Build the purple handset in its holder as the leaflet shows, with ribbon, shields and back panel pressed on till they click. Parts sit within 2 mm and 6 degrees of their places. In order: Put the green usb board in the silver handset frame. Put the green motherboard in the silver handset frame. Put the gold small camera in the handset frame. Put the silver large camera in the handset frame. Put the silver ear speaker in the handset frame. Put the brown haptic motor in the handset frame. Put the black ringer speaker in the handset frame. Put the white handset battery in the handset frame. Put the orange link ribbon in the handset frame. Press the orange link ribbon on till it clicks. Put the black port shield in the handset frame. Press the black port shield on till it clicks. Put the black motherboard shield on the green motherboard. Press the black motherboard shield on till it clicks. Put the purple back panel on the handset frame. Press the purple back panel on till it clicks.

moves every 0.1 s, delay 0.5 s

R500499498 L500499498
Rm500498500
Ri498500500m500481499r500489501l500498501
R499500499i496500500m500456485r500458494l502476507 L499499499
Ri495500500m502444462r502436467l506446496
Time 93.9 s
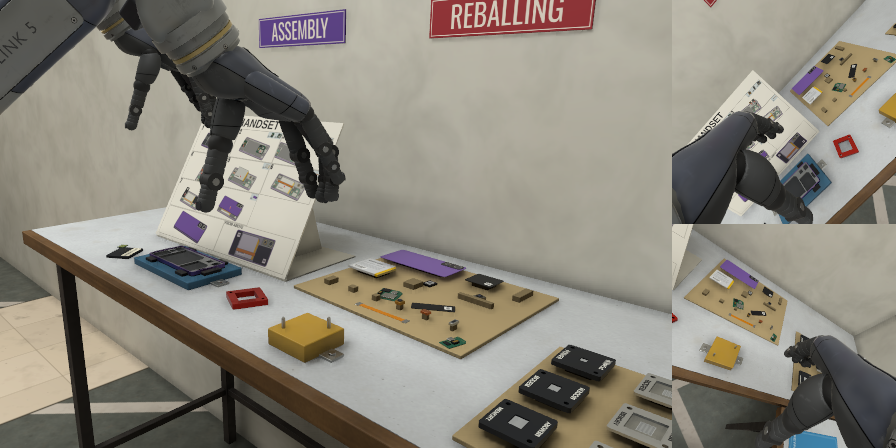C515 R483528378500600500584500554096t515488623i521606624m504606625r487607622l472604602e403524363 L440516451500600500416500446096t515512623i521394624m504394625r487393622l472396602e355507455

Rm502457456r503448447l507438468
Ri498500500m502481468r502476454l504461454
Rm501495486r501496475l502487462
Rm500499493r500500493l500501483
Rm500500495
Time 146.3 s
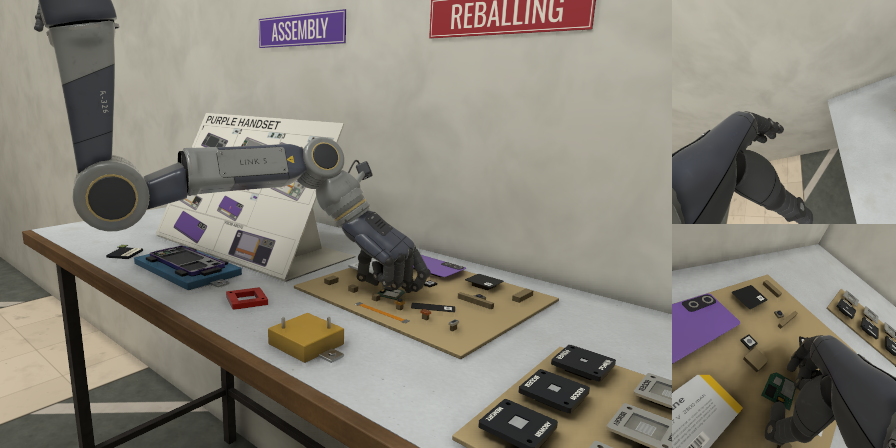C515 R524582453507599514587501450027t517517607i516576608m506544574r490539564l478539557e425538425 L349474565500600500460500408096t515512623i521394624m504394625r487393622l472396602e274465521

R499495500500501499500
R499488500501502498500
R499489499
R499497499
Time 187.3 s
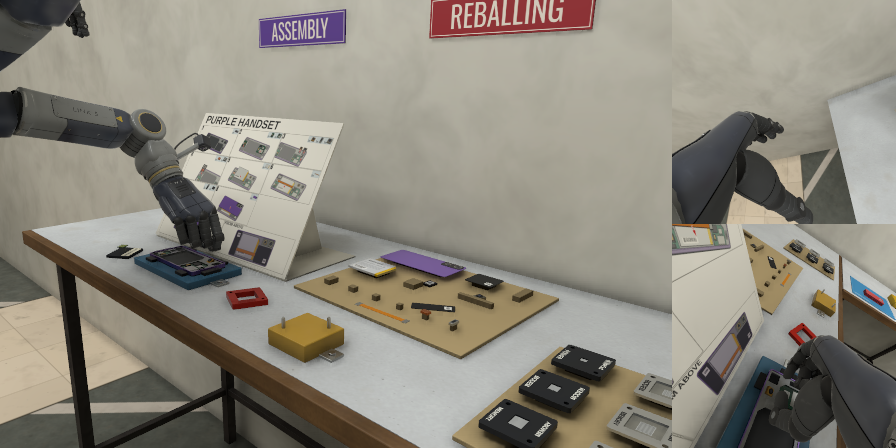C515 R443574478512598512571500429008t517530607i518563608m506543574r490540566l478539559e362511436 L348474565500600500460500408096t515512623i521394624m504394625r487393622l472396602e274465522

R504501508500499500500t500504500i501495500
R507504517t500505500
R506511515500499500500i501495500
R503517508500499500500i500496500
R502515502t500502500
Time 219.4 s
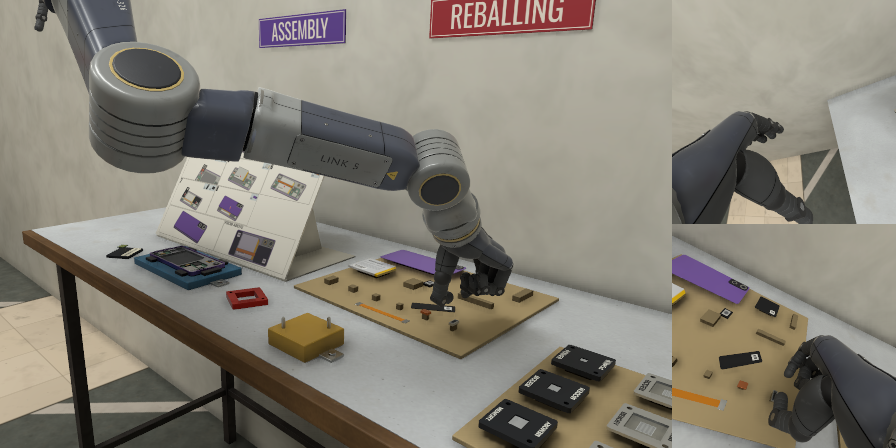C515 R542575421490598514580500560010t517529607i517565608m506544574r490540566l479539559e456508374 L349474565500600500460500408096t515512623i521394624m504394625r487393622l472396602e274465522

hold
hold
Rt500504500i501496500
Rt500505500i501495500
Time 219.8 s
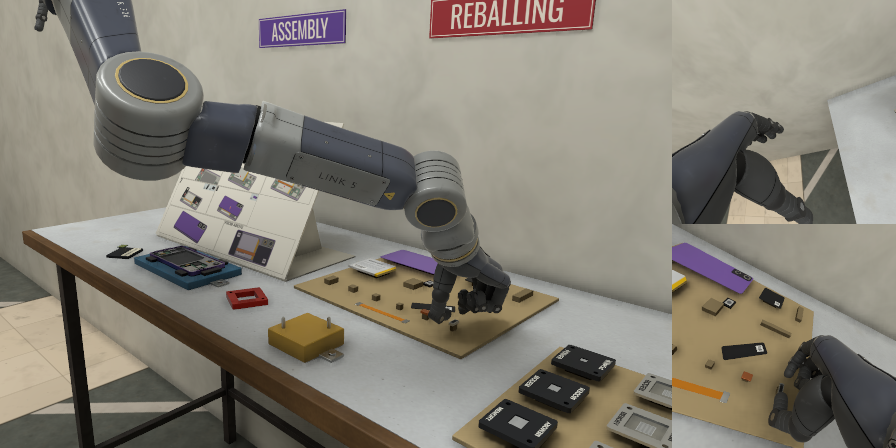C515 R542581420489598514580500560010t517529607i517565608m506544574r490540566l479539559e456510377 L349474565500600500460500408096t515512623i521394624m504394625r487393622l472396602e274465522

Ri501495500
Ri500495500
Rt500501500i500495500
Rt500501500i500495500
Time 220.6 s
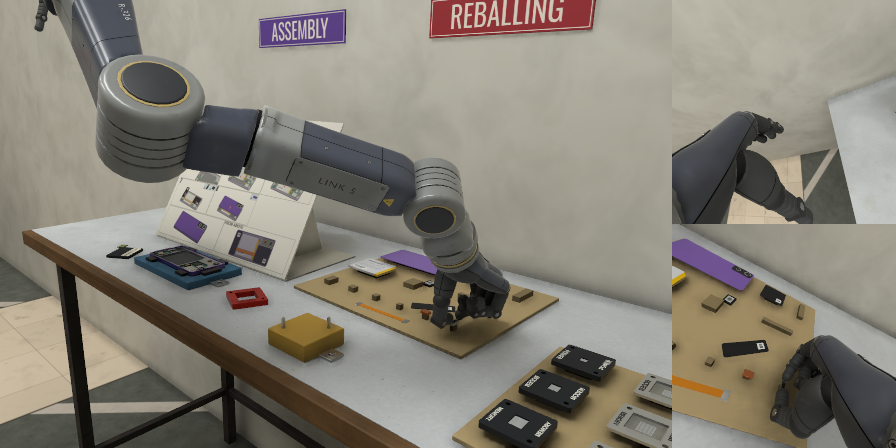C515 R542582420489598514580500560003t517534607i518560608m506544574r490540566l479539559e456511377 L349474565500600500460500408096t515512623i521394624m504394625r487393622l472396602e274465522

Rt500503500i500498499
Rt500504500
R499497500t500505499
R499494500t500500499i500499499
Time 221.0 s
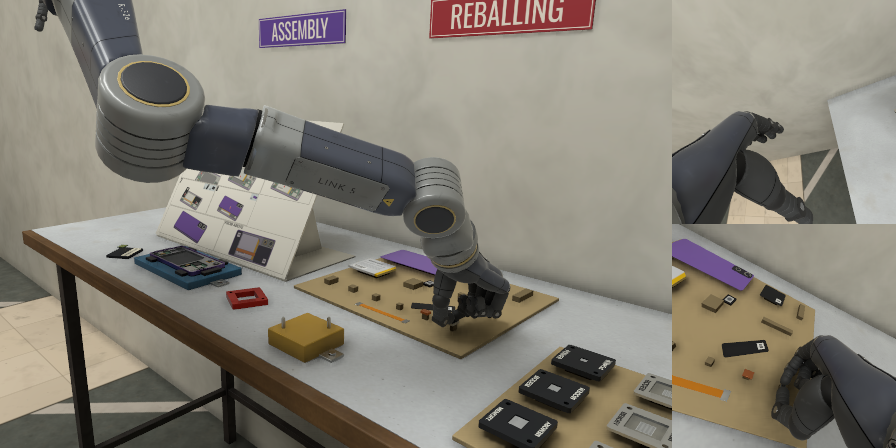C515 R542582420489598514580500560000t517536607i519553608m506543574r490540566l479539559e456511377 L349474565500600500460500408096t515512623i521394624m504394625r487393622l472396602e274465522

R499492499t501503498i501496498m500500499r500501498l500500499
R499491499t501504497i501494497m500500497r500500497l501500497
R499489499i501495497r500500497
R500488499m500500497r500500497l501501497
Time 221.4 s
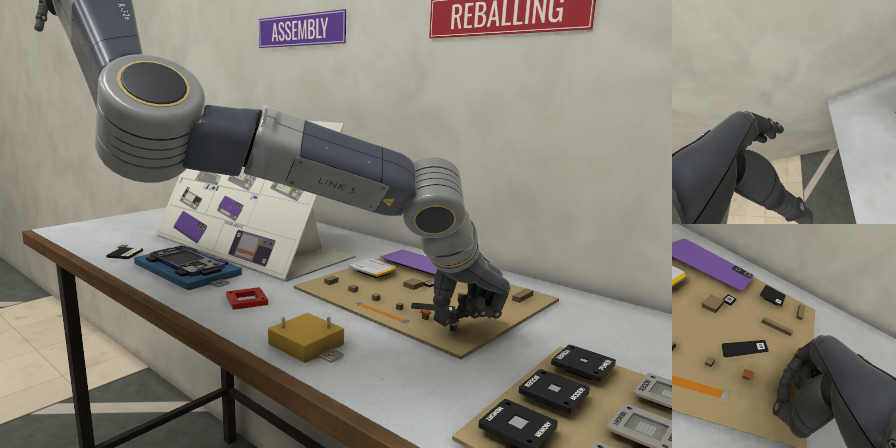C515 R542582420489598514580500560000t517539607i519551608m506543574r490540566l479539559e456511377 L349474565500600500460500408096t515512623i521394624m504394625r487393622l472396602e274465522

R500489499t500502499i500498499m500500497r500500497l500500497
Rm500500497r500500497l500500498
Rt500501499i500499499m500500497r500501498l500501499
R499499500
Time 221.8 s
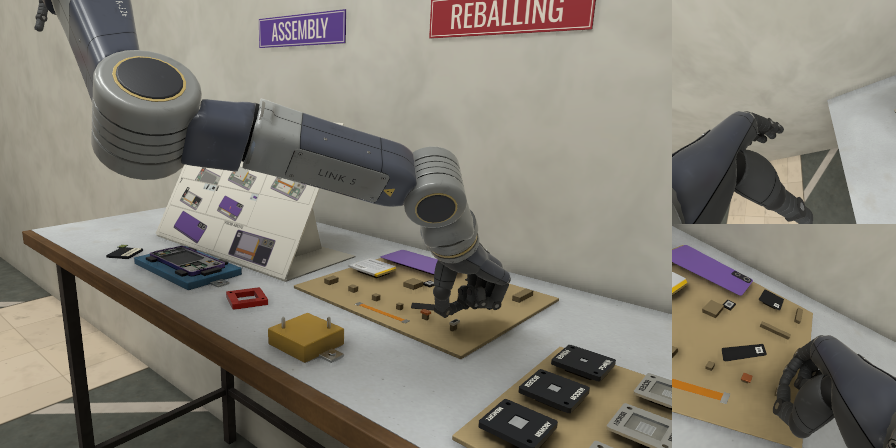C515 R542579420489598514580500560000t518540606i519550608m506544572r490540564l479539558e456510376 L349474565500600500460500408096t515512623i521394624m504394625r487393622l472396602e274465522

Rl500501500
Rm500500501
R499497499t500498500i500503500m500500502r500500501l500500501
R499495499t500493501i499510500m500500505r500500503l500500502
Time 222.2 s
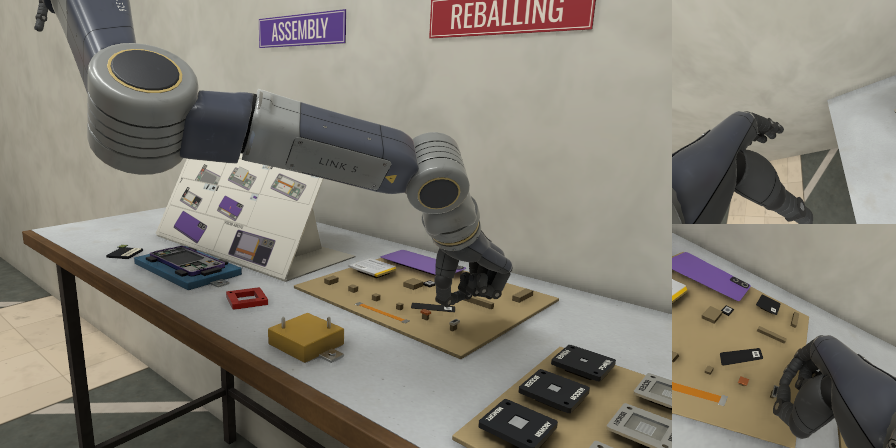C515 R542576420489598514580500560000t517539606i519550608m507544568r490540561l479539555e456508374 L349474565500600500460500408096t515512623i521394624m504394625r487393622l472396602e274465522

Rt500489500i498514500m500500505r500500504
Ri498512500m500500505r500500504
Rl500500502
hold
Rr500500501
Rl500499501
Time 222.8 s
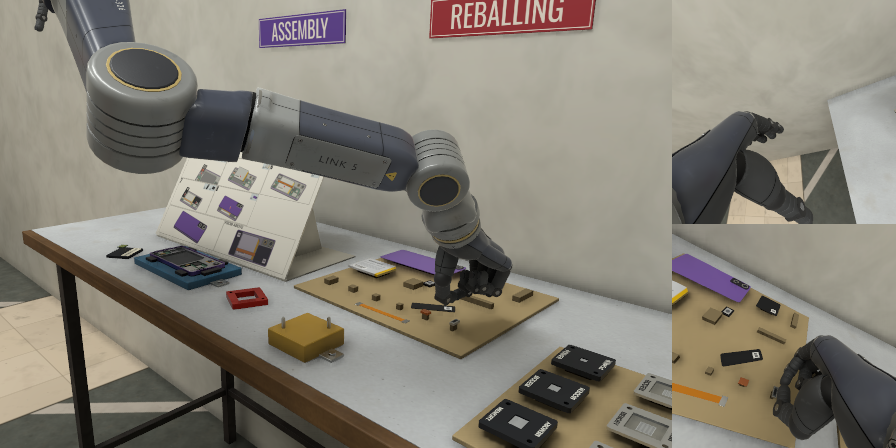C515 R542575420489598514580500560000t517537606i519554607m507544569r490541561l479540555e456508374 L349474565500600500460500408096t515512623i521394624m504394625r487393622l472396602e274465522

R499501500500499499500t500501500i500499500
R500507500500493500500
R501514501500488500500l501500501
R501516502500489500500l501500501
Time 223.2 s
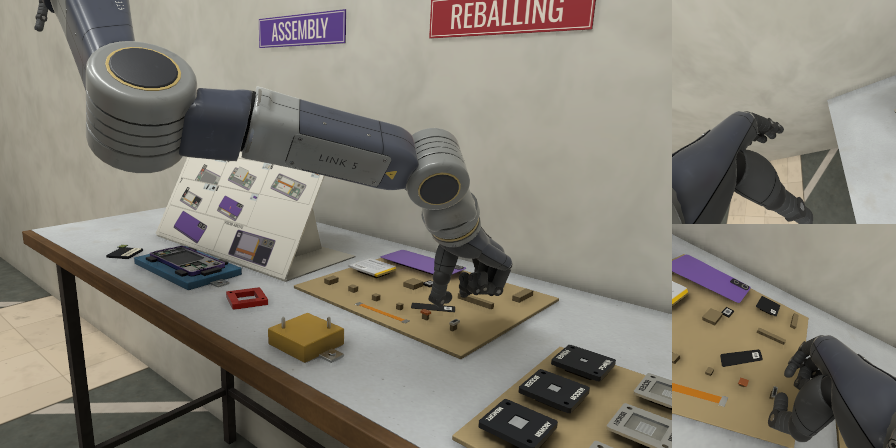C515 R542574420489598514580500560011t517528606i517566607m507544574r490541565l478540557e456508374 L349474565500600500460500408096t515512623i521394624m504394625r487393622l472396602e274465522

R500515501500493500500
R499509499500496499500
R498504499
R499501499500500500500
hold
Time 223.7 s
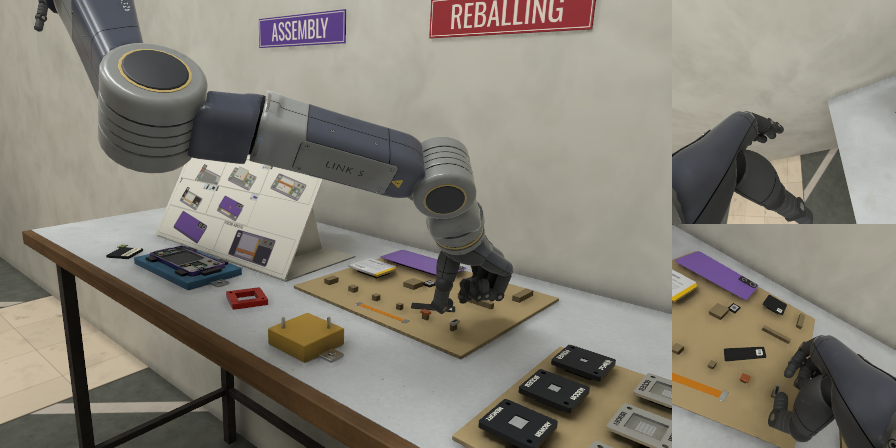C515 R542578420488598513573500568011t517529606i517565607m507544574r490541566l478539559e458508377 L349474565500600500460500408096t515512623i521394624m504394625r487393622l472396602e274465522

hold
Rt500504500i500496500
hold
Rt500504500i500495500
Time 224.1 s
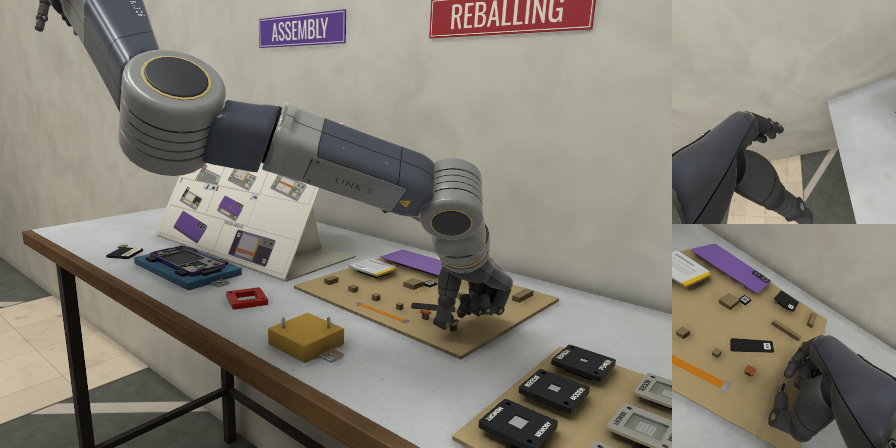C515 R542582420488599512568500573010t517529606i518565607m507544574r490541566l479539559e460510380 L349474565500600500460500408096t515512623i521394624m504394625r487393622l472396602e274465522

Ri500495500
Rt500502500i500495500
Rt500498500i500499500
Rt501501499i501498498m500500499r500500499l500500499
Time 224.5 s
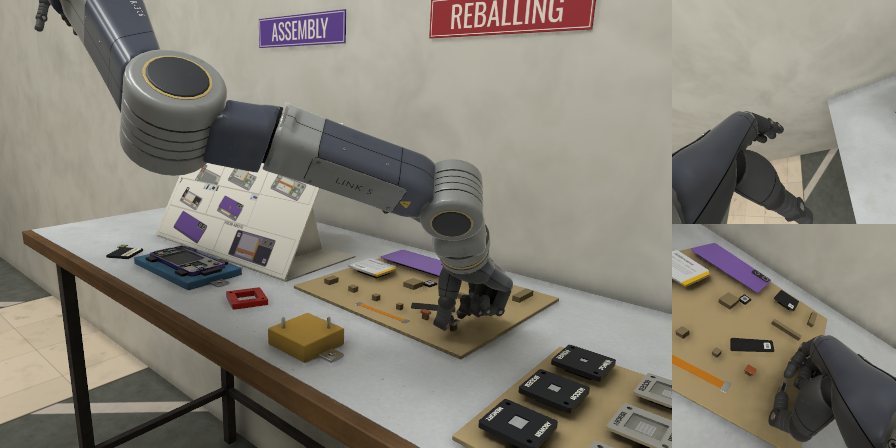C515 R542583420488599512568500573009t517530606i518564607m507544574r490541566l479539559e461509380 L349474565500600500460500408096t515512623i521394624m504394625r487393622l472396602e274465522

Rt501503498i501497497m500500497r500500497l500500497
Rt501505498i501495498
R499498500t500504498m500500497r500500497
R499497500m500500497r499500497l501501498
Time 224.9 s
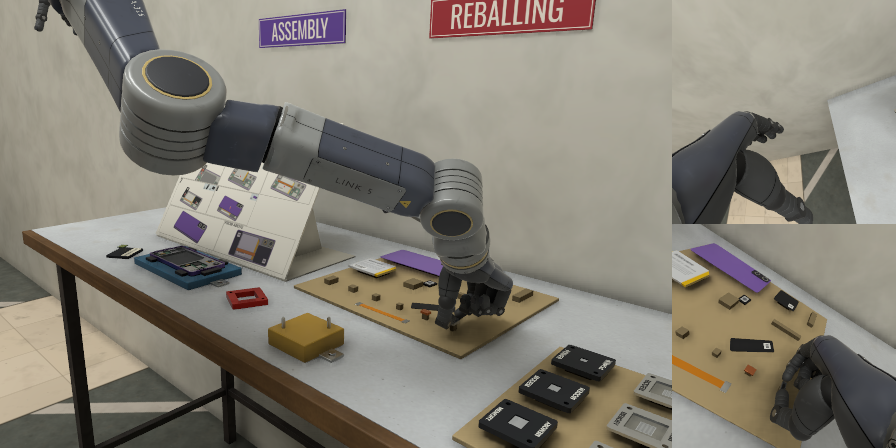C515 R542582420488599512569500573004t517533607i518560609m507544574r490541566l479539559e461509380 L349474565500600500460500408096t515512623i521394624m504394625r487393622l472396602e274465522

R499494499m500500497l501501498
R499492499m500500497r500500497l500501498
R499491499
R499489499m500500497r500501497l500500498
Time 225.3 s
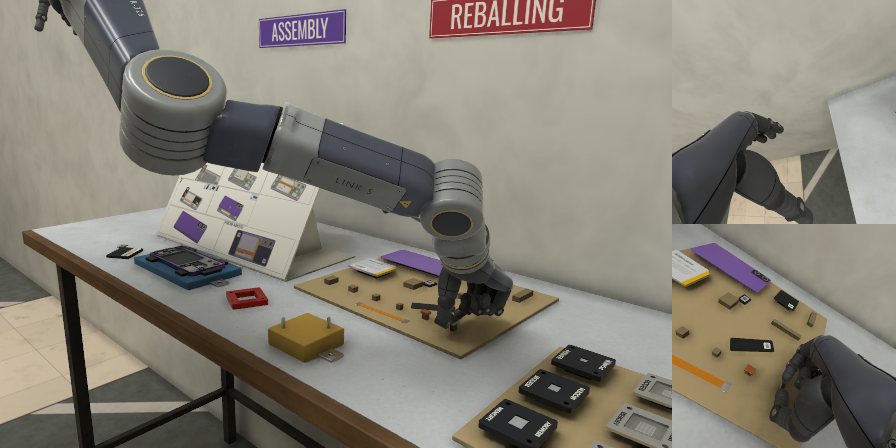C515 R542582420488599512569500573004t518533606i519559608m507544572r491540563l479539557e461509380 L349474565500600500460500408096t515512623i521394624m504394625r487393622l472396602e274465522

R499488499
R499489500m500500497r500501497l500501498
hold
Rm500501498r500501498l500501498
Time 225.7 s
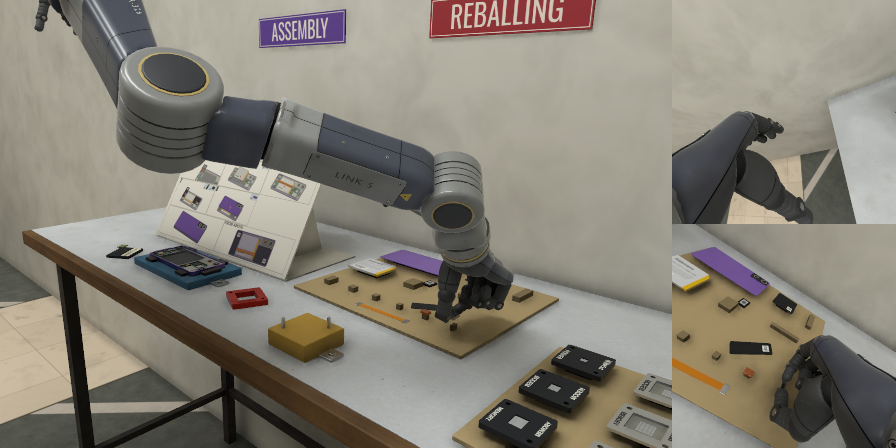C515 R542580420488599512569500573004t518533606i518559608m507544568r490540561l479540555e460509379 L349474565500600500460500408096t515512623i521394624m504394625r487393622l472396602e274465522

R499499499
hold
R498497500
R490489504499500500500
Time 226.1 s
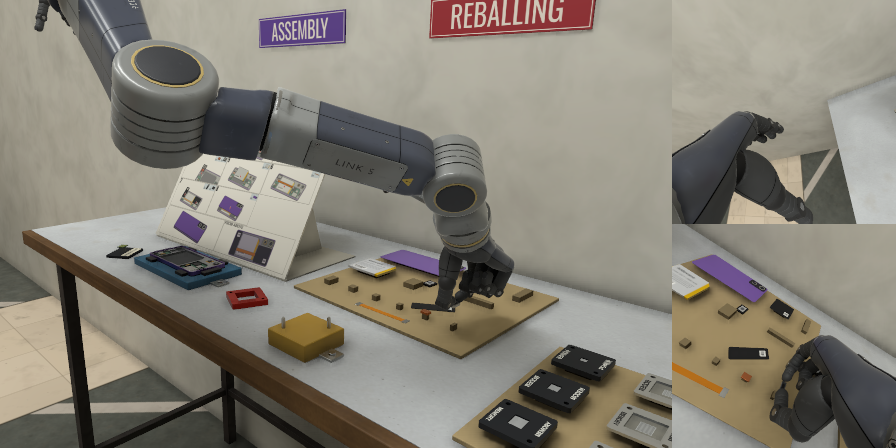C515 R542576420488599512568500573004t518533606i518559608m507544565r490541558l479541553e460507377 L349474565500600500460500408096t515512623i521394624m504394625r487393622l472396602e274465522

R480482509498500499500
R467483515498500499500
R457489520498501499500
R453495523497501499500
R453497523497500499500
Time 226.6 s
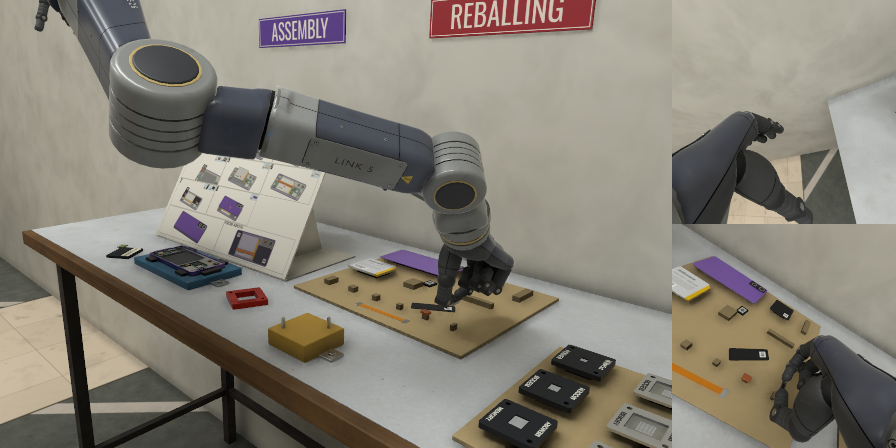C515 R541575421488599512569500573004t518533606i518559608m507545563r490542556l478542551e460507376 L349474565500600500460500408096t515512623i521394624m504394625r487393622l472396602e274465522

R453499523497500499500
R453500523497500500500
R452500523497500500500
R453499522497500499500
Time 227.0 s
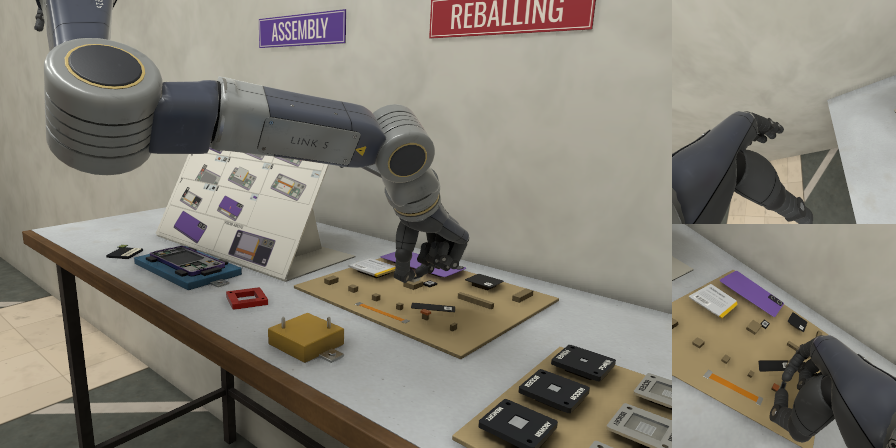C515 R527569428490599508569501572004t518533606i518559608m507545563r490542556l478542551e449508369 L349474565500600500460500408096t515512623i521394624m504394625r487393622l472396602e274465522

R453499522497500499500
R453500522497500500500
R454500522497500500500
R454500522497500499500
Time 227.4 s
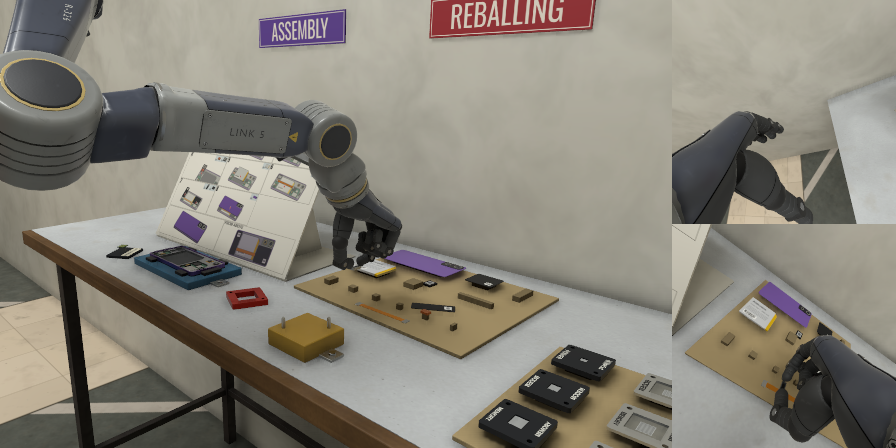C515 R509569437491600504570504572004t518533606i518559608m507545563r490542556l478542551e436511366 L349474565500600500460500408096t515512623i521394624m504394625r487393622l472396602e274465522

R454500522497500499500e485507506
R453500522497500499500e491506506
R453500522497500499500e494507508
R454501522497500500500e497509511
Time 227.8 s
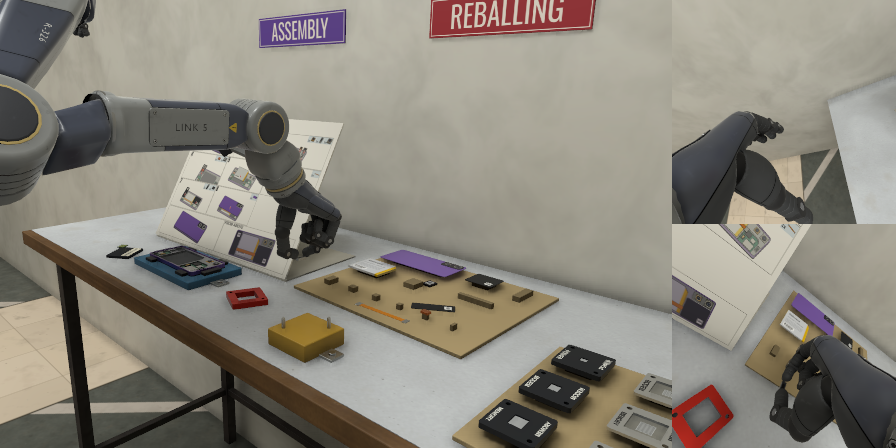C515 R488569447493600499570506571004t518533606i518559608m507545563r490542556l478542551e424515368 L348474565500600500460500408096t515512623i521394624m504394625r487393622l472396602e274465522

R457507521497500500500e501510512
R461513519497500499500e504510513
R470519514497500499500e504508511
R480520509e504506509
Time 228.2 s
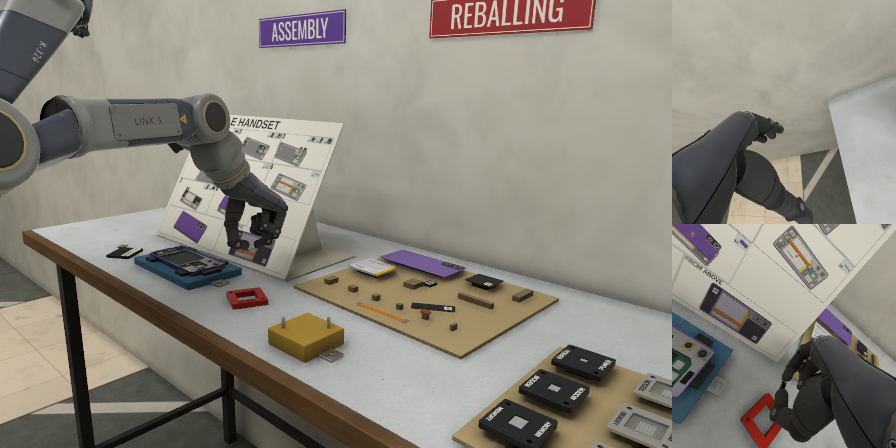C515 R468569457495600495570507571004t518533606i518559608m507545563r490542556l478542551e417519371 L348474565500600500460500408096t515512623i521394624m504394625r487393622l472396602e274465522

R490516503499500500500
R497509500
hold
hold
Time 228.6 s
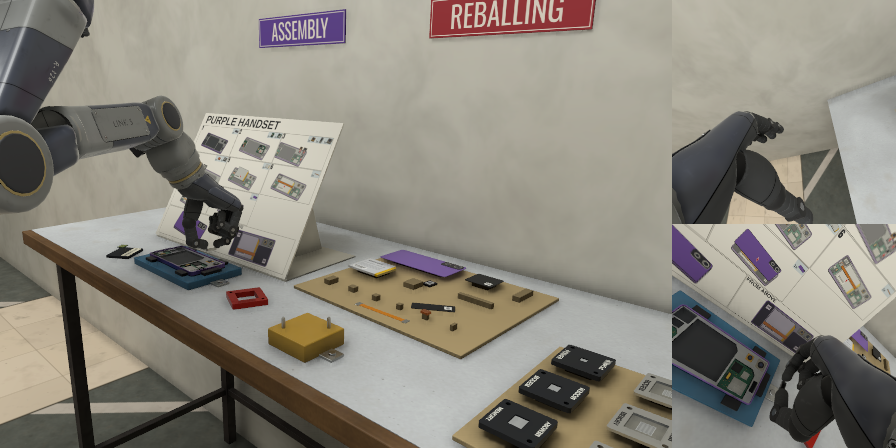C515 R447572468496599490571510570004t518533606i518559608m507545563r490542556l478542551e417523376 L348474565500600500460500408096t515512623i521394624m504394625r487393622l472396602e274465522

hold
hold
hold
R501500498
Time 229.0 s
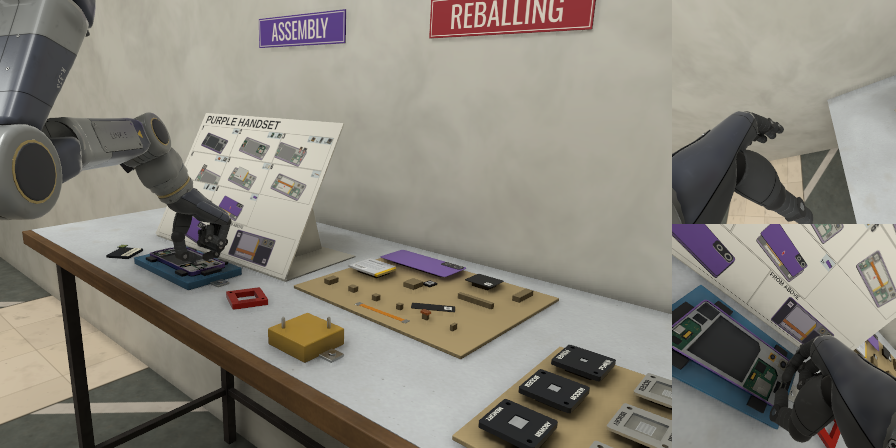C515 R443578469497599488571511570004t518533606i518559608m507545563r490542556l478542551e418524378 L348474565500600500460500408096t515512623i521394624m504394625r487393622l472396602e274465522

hold
R501500499
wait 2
R499504498502501502500
R499508498503502503500
R500507498
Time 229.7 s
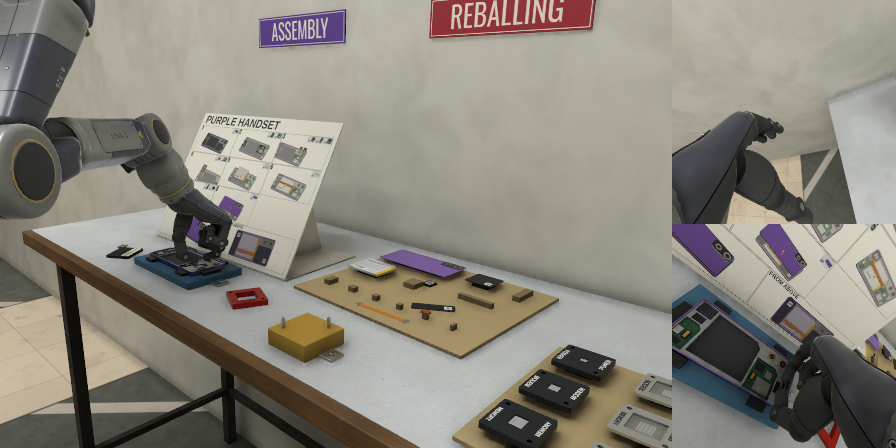C515 R444578469497599488571511570004t518533606i518559608m507545563r490542556l478542551e418524378 L348474565500600500460500408096t515512623i521394624m504394625r487393622l472396602e274465522

R500504499
hold
R501501499
R502501500t499504498i501494497m500500499r499501500
R502501501501500499500
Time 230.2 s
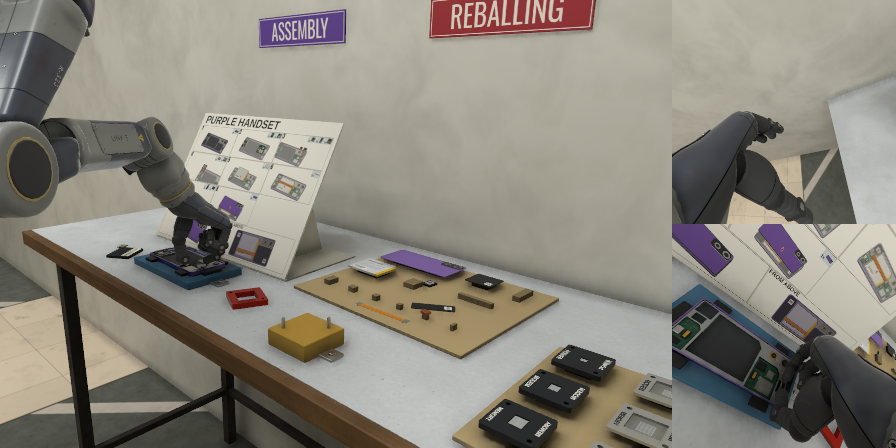C515 R443580469494599490572511569004t518533606i518559608m507545563r490542556l478542551e417524377 L348474565500600500460500408096t515512623i521394624m504394625r487393622l472396602e274465522

R502501500505500497500
R500502498509499495500
R499501498507499496500
R498501499503500499500
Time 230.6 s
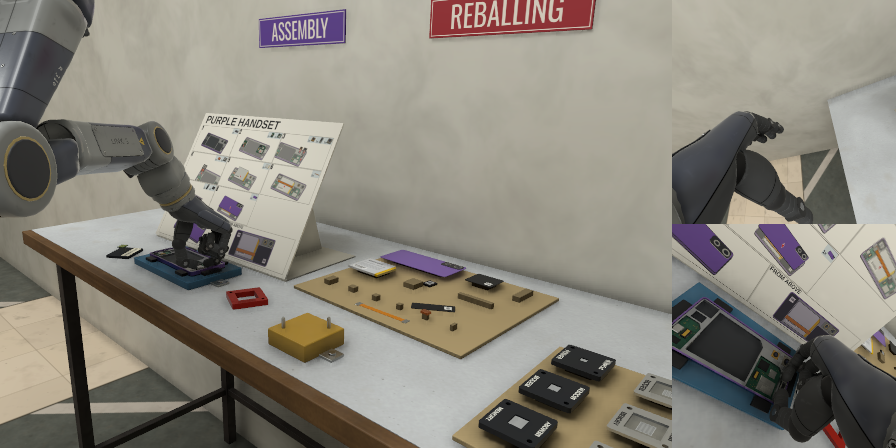C515 R443581469494599491572511569004t518533606i518559608m507545563r490542556l478542551e417523377 L348474565500600500460500408096t515512623i521394624m504394625r487393622l472396602e274465522

R499500500503500502500
R500500499504500504500
R500500498505500505500
R500500498504500505500
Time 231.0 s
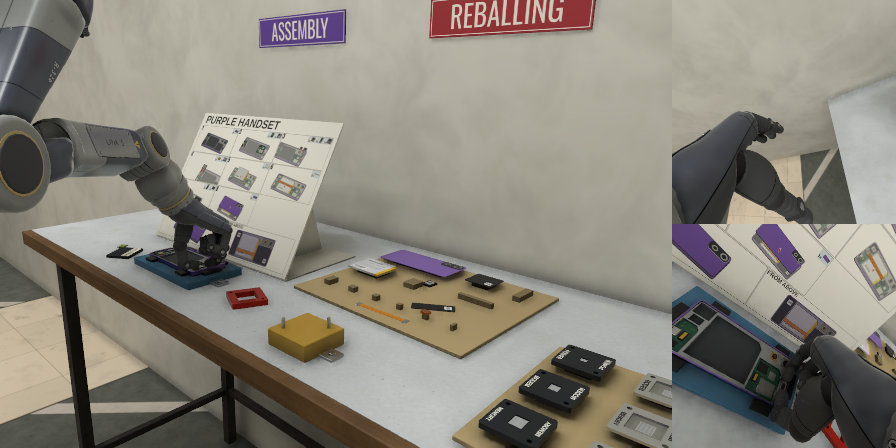C515 R444581470497600496572505569004t517532607i519559608m507545563r490543556l478542551e416521374 L348474565500600500460500408096t515512623i521394624m504394625r487393622l472396602e274465522

R500500499503500503500
hold
hold
Rt500503498i500496498
